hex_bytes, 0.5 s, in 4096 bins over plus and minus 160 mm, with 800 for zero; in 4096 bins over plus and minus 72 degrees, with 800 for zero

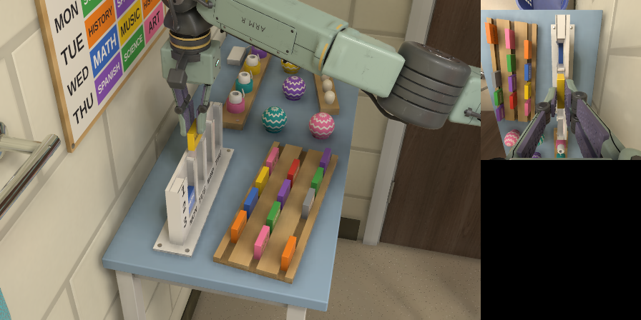R -71 571 818, 0 100 0, -97 0 23, 11. Base. Camera 757, 1 62 78, 100 -1 0

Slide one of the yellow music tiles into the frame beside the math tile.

7FB806866800800800FF8800800800
